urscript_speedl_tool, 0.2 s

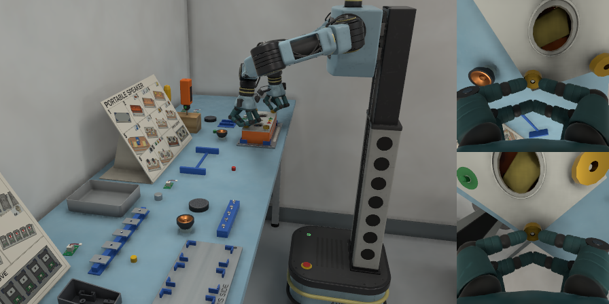R 214 531 1734, 11 99 7, -50 0 86, 13, tips 18 -15 106, 19 14 107, -19 4 107, -19 -5 107. L 55 532 1511, -9 99 -10, 78 1 -62, 13, tips 19 15 106, 19 -15 106, -19 -4 107, -19 5 106. Base. Camera 597, 0 39 92, 100 1 0

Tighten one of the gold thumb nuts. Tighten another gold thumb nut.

speedl(in_tool([-0.001, -0.002, 0.000, 0.05, 0.02, 0.21]), a=5) # right
rq_move(255) # right
set_thumb([0.000, 0.000, 0.000]) # right
set_index([0.000, 0.000, 0.000]) # right
set_middle([0.000, 0.000, 0.000]) # right
set_ring([0.000, 0.000, 0.000]) # right
speedl(in_tool([0.000, 0.000, 0.000, 0.00, 0.00, 0.00]), a=5) # left
rq_move(255) # left
set_thumb([0.000, 0.000, 0.000]) # left
set_index([0.000, 0.000, 0.000]) # left
set_middle([0.000, 0.000, 0.000]) # left
set_ring([0.000, 0.000, 0.000]) # left
set_base([0.000, 0.000, 0.00])
